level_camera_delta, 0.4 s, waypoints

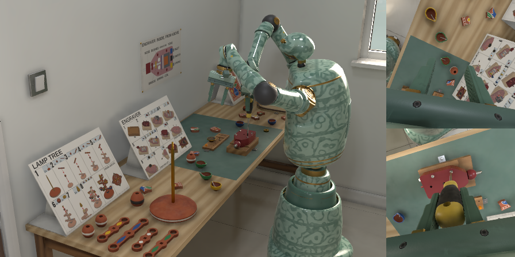R 285 841 2362, 1 100 1, -49 1 -87, 31. L 104 704 2064, -24 96 -14, -95 -20 22, 48. Base. Camera 1079, 0 38 93, 100 -1 0

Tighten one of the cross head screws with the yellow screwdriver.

R500498500501400499469 L500500500500500500500 B500500500
